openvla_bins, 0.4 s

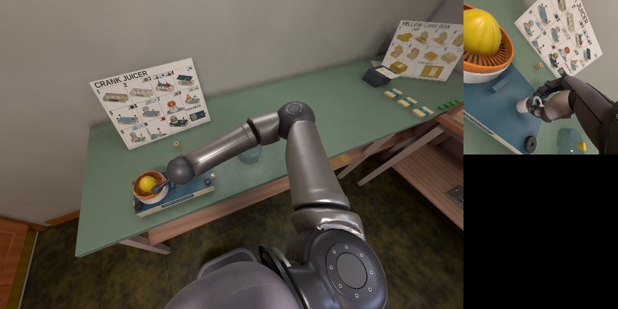R -162 62 604, 5 54 84, -36 -78 52, 17, tips 13 25 104, 20 54 105, 5 55 105, -8 36 47. Base. Head -22 55. Camera 632, 0 -57 -82

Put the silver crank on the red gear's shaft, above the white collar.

128 131 131 128 128 128 6 128 128 128 128 128 128 128 128 128 128 128 128 128 128 128 128 128
